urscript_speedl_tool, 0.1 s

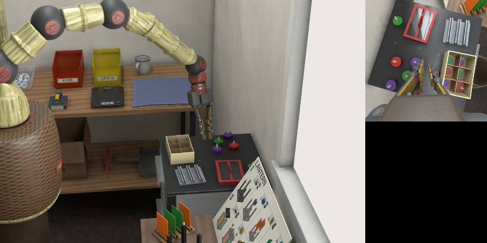R 90 1175 1983, 15 92 -36, -92 -1 -40, 13. Camera 1255, 0 49 87, 100 0 0

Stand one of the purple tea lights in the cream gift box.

speedl(in_tool([0.046, -0.082, 0.026, 0.07, 0.01, -0.16]), a=5)
rq_move(230)
